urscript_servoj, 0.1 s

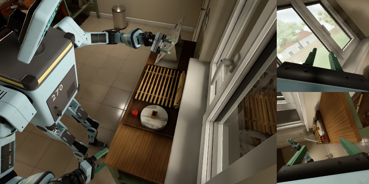R joints 5 41 5 116 -83 60 30, 405 -249 966, 43 83 -37, -13 -35 -93, 110. L joints 48 57 -22 97 -26 22 42, 592 321 1241, 71 -64 29, -20 -59 -78, 41. Torso joints 495. Base. Camera 642 -460 1815, -17 60 -78, 96 27 -1
servoj([0.0824, 0.7191, 0.0895, 2.0303, -1.4497, 1.0470, 0.5280]) # right
rq_move(0) # right
servoj([0.8338, 0.9916, -0.3915, 1.6925, -0.4508, 0.3786, 0.7348]) # left
rq_move(159) # left
set_torso([0.495])
set_base([0.000, 0.000, 0.0000])

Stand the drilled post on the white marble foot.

servoj([0.0800, 0.7151, 0.0794, 2.0150, -1.4484, 1.0447, 0.5478]) # right
servoj([0.8524, 1.0274, -0.4823, 1.6753, -0.3837, 0.2334, 0.8909]) # left
